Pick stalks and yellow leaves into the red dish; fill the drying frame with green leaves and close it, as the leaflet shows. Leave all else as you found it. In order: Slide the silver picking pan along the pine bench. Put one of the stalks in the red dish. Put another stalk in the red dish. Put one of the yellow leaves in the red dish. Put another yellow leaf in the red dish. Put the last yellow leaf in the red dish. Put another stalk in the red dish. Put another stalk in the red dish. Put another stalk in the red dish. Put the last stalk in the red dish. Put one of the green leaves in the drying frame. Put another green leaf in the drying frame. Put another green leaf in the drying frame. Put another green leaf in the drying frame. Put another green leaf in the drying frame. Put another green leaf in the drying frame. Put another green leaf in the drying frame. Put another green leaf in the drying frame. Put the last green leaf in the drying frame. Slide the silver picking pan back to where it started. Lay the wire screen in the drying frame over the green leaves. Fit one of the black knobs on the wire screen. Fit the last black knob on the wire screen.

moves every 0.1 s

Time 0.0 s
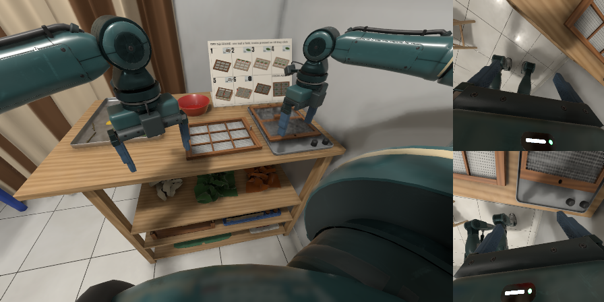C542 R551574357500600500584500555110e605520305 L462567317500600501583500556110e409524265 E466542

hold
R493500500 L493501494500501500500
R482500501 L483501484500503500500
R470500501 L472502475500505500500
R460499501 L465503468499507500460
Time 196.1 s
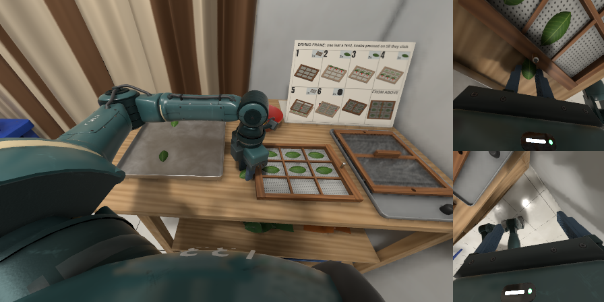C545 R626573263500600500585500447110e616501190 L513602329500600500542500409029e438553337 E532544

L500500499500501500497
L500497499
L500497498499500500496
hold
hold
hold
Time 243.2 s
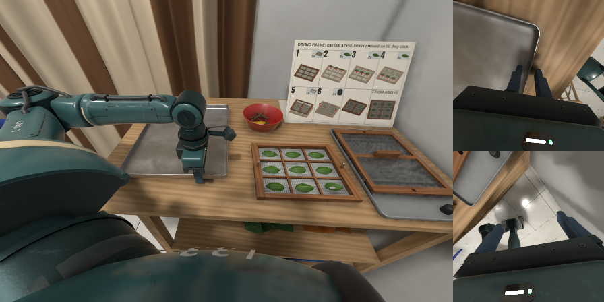C545 R626573263500600500585500447110e616501190 L480600324500600500499500400026e404547323 E532544

L500500500500500500474
hold
hold
hold
hold
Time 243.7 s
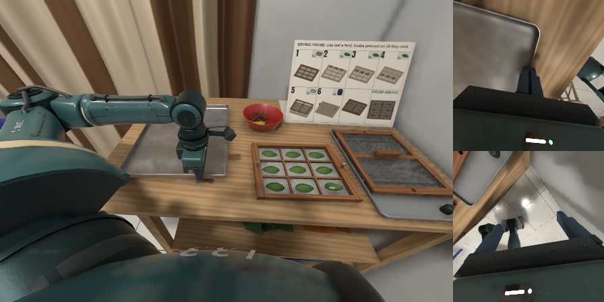C545 R626573263500600500585500447110e616501190 L480600324500600500499500400002e404547323 E532544

hold
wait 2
L499500508
L499500516500501500500
L498500520
L498500519500501500500
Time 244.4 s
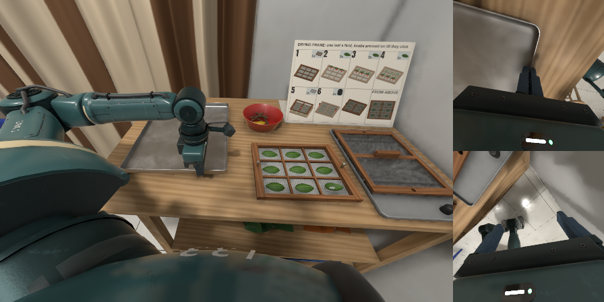C545 R626573263500600500585500447110e616501190 L479600330500600500498500400002e404547323 E532544

L498500518500501500500
L498500517500501500500
L499500516500502500500
L499500515
L499500514
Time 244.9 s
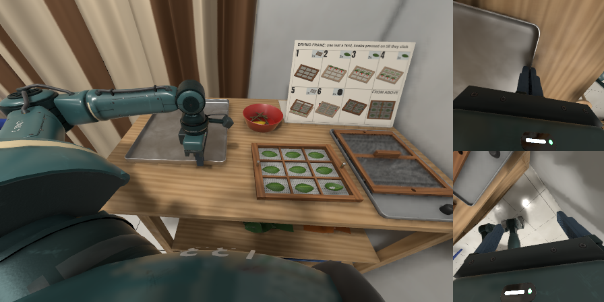C545 R626573263500600500585500447110e616501190 L478600339500600500496500400002e405547323 E532544

L498500513500501500500
L499500511
L499500510
L499500509
L499500508500501500519
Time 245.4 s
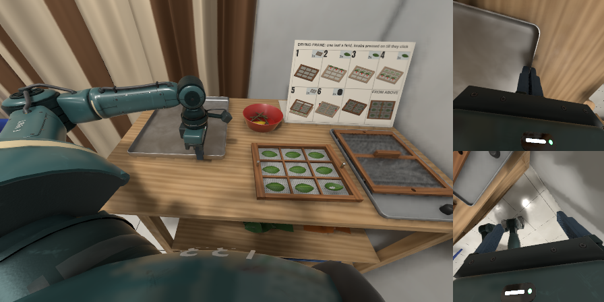C545 R626573263500600500585500447110e616501190 L477600345500600500495500400002e405547324 E532544

hold
hold
L500500500
hold
hold
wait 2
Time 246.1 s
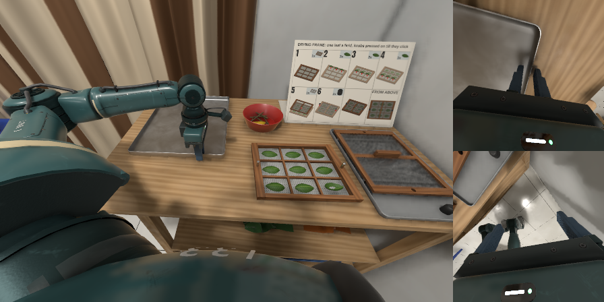C545 R626573263500600500585500447110e616501190 L477600346500600500494500400021e406547324 E532544

L500487500
L500473500
L500462500
L501458500
L501462500
